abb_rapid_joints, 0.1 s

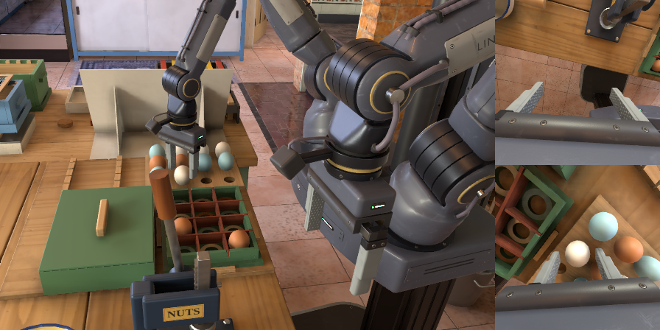R joints 13 34 0 116 -40 31 -15, 399 -276 64, 0 0 -100, 60 -80 0, 58. L joints 4 -3 -2 117 -22 65 3, 327 302 269, 0 0 -100, 0 -100 0, 110. Torso joints 526. Base. Camera 593 659 631, -32 -81 -50, -94 33 6
T_ROB_R: MoveAbsJ [13.1,34.4,0.2,115.9,-40.3,31.2,-14.8], vmax, fine, tool0;
T_ROB_R: g_MoveTo 58.2;
T_ROB_L: MoveAbsJ [4.4,-2.8,-2.2,117.2,-22.2,65.0,2.8], vmax, fine, tool0;
T_ROB_L: g_MoveTo 110.0;
Set_torso [525.9];
Set_base [0.0,0.0,0.0];

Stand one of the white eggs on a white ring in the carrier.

T_ROB_R: MoveAbsJ [13.1,34.4,0.2,116.0,-40.3,31.1,-14.7], vmax, fine, tool0;
T_ROB_R: g_MoveTo 39.8;
Set_base [0.0,0.1,0.0];
